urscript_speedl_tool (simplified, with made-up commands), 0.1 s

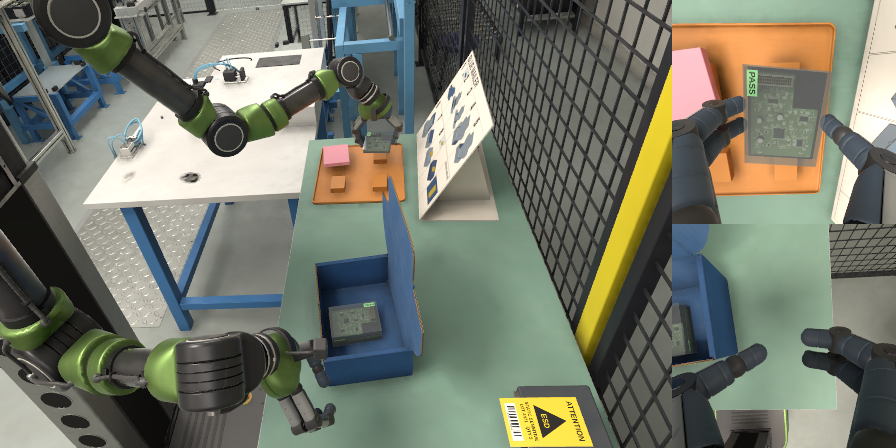R -78 656 381, 50 87 0, 1 0 -100, 30, tips 0 -24 130, 12 23 131, -12 23 131. L 51 706 1200, 3 98 17, 98 0 -18, 71, tips 0 45 143, 12 -44 145, -12 -44 145. Base. Camera 788, -6 64 77, 100 10 0

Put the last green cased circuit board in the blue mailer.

right: speedl(in_tool([0.000, 0.000, 0.000, 0.00, 0.00, 0.00]), a=5)
right: rq_move(194)
right: set_thumb([0.000, 0.000, 0.000])
right: set_index([0.000, 0.000, 0.000])
right: set_middle([0.000, 0.000, 0.000])
left: speedl(in_tool([-0.224, -0.002, -0.056, -0.12, 0.01, 0.59]), a=5)
left: rq_move(141)
left: set_thumb([0.000, 0.000, 0.000])
left: set_index([0.000, 0.000, 0.000])
left: set_middle([0.000, 0.000, 0.000])
set_base([0.000, 0.000, 0.00])
